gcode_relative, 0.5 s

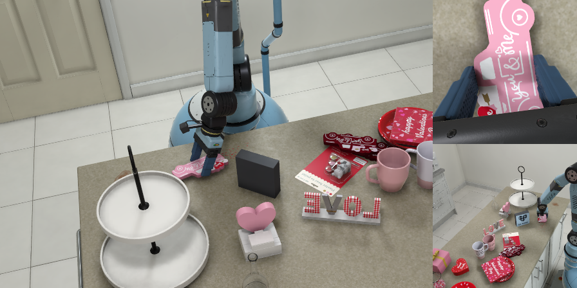R 521 -189 23, 10 -38 -92, -96 -26 0, 68. Camera 1947 -305 1321, -76 9 -65, 20 97 -10

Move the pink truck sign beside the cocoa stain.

G91 G1 X-12.1 Y-18.3 Z36.2 A2.4 B-0.5 C-12.1 S58.3
